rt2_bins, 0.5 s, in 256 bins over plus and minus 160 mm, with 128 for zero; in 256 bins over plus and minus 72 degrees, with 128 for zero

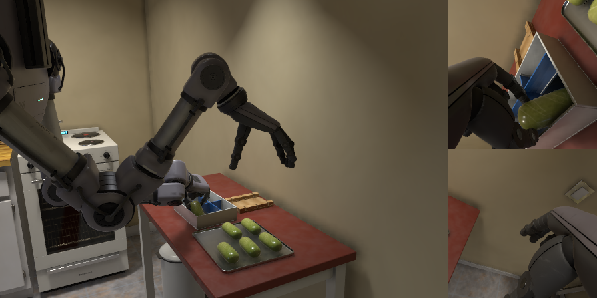R 549 -84 337, 0 -1 -100, 100 1 0, 96, tips 15 -12 123, 26 105 124, 5 106 125, -16 106 122, -40 102 103. L 448 389 70, -14 55 -83, -90 -41 -12, 20, tips 14 -21 124, 22 -69 125, 5 -45 63, -12 -42 56, -28 -40 51. Base. Camera 336 -833 553, 17 96 -23, 98 -18 -2

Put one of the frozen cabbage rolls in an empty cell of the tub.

0 128 128 128 128 128 128 0 128 128 128 128 128 128 128 128 128 128 128 128 128 128 128 131 125 143 123 127 128 176 128 140 129 130 116 129 128 129 130 128 129 130 128 130 130 128 128 128
